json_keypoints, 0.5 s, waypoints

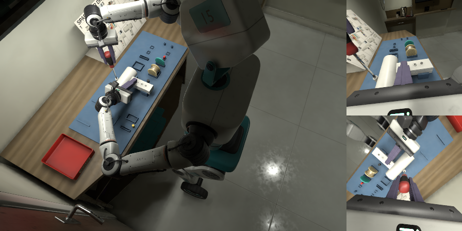R 585 -58 221, 1 0 -100, 85 53 1, 29. L 484 -74 84, -6 -89 -45, -100 7 0, 0. Base. Camera 21 482 1091, 17 -40 -90, -92 -39 0
{"right": {"points": [583.8, -58.0, 341.1, 563.8, -70.8, 221.0, 605.2, -44.8, 221.3]}, "left": {"points": [491.4, 33.5, 137.4, 474.2, -73.1, 84.0, 494.1, -74.4, 84.0]}, "base": [0.0, 0.0, 0.000]}

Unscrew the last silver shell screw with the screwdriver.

{"right": {"points": [584.6, -60.9, 338.2, 584.6, -70.5, 218.2, 585.4, -50.3, 218.3]}, "left": {"points": [491.3, 33.8, 135.7, 474.0, -72.3, 81.3, 493.9, -73.7, 81.3]}}
